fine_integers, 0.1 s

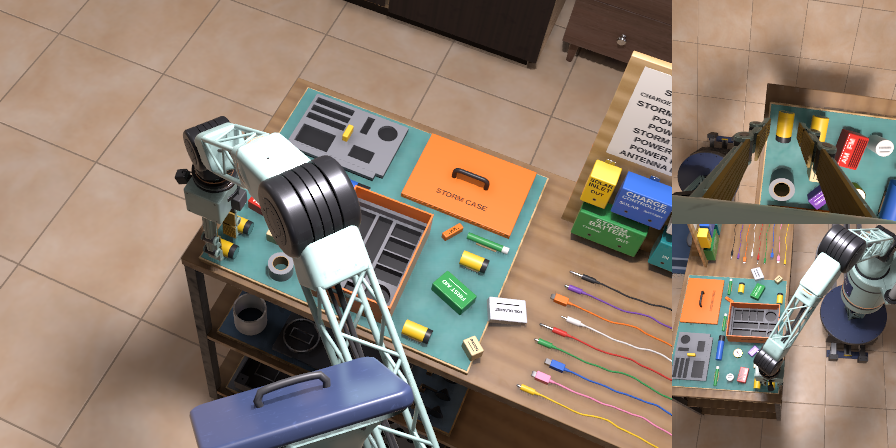R 690 544 866, -1 0 -100, 97 -26 -1, 54. Base. Camera -346 174 2612, 54 6 -84, 18 -98 4
68969,54443,86633,-24916,-19057,70,5381,0,0,0

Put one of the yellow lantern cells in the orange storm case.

69110,54455,85533,-24917,-19066,19,5380,3,-5,7
